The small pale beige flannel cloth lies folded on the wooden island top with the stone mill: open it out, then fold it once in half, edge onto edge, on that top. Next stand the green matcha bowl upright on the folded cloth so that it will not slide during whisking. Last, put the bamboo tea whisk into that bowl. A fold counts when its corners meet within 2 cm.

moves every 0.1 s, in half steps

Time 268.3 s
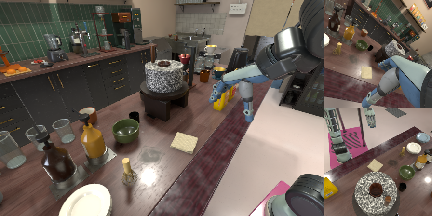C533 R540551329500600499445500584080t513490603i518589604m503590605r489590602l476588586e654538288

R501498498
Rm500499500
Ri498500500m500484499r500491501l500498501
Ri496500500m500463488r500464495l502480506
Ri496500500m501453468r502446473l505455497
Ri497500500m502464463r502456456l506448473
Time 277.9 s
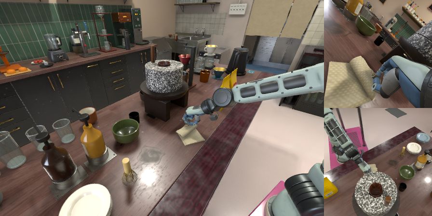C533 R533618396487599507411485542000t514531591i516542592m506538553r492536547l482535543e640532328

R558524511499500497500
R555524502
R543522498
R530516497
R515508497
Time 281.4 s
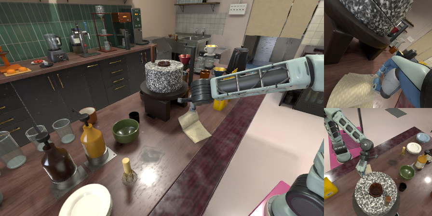C533 R537606410502599517513483598000t513531591i516542592m506538553r492536547l482535543e626533332

R517496533505526499500
R522504534504526500500
R524510535503526499500
R519512530503522499500
R516510521503516499500
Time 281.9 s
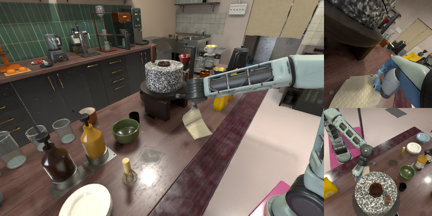C533 R542608419507598519535480592000t513531590i516542592m506538553r492536547l482535543e622534339

R510504511
R503500502501502498500
hold
hold
hold
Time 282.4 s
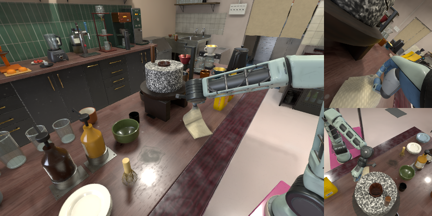C533 R543609420508598519537479591000t513531590i516542592m506538553r492536547l482535543e621534341

hold
hold
R508508510
R517520519500496500500
R522526525499494502500
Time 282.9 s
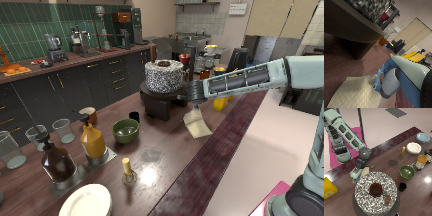C533 R545612423508598519535479591000t513531590i516542592m506538553r492536547l482535543e621534341

R524528526501494503500
R527530525500494500500
R530528524498494499500
R533528519497496501500
R533526515496496502500
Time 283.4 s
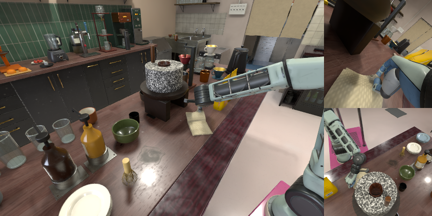C533 R553621429506598518530481593000t513531590i516542592m506538553r492536547l482535543e623534342

R531522514
R526518511499498502500
R516510505
hold
hold
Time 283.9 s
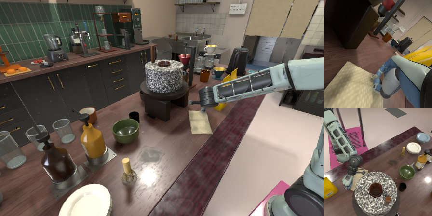C533 R558624431505598517529482594000t513531591i516542592m506538553r492536547l482535543e624534341

R514500492498504499500
R528500484497510501500
R536500479497514501500
R535498476497514501500
R532500473497514501500
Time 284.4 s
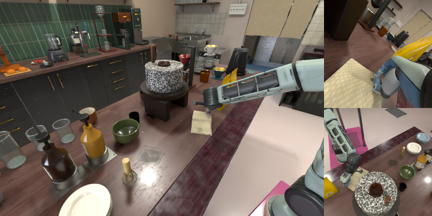C533 R565625427506599514539485591000t513531591i516542592m506538553r492536547l482535543e627533337

R531500472497514501500
R528498472497514501500
R521498475498512499500
R512498484
R504498493500502500500
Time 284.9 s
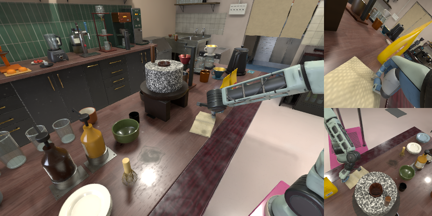C533 R570625421507599512547486587000t513531590i516542592m506538553r492536547l482535543e629532333

hold
hold
R500496500t502507497i501494496
R501492498t502501498i500501498m500499504r500500502l501499502
R501484498t501495500i498510500m500498507r500497505l501499505
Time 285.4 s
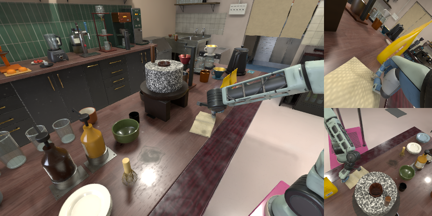C533 R570624421507599512547486587000t514531590i517543591m506537555r492536548l482534544e629532333

R501474498t501492500i498513500m500500506r500498507l500498506
R497468498500494500500i498512501m500500505
R491466499500486500500i499506500m500500504r500500504l500500503
R491476499500478500500i500501500r500500502
R492486498500470500500
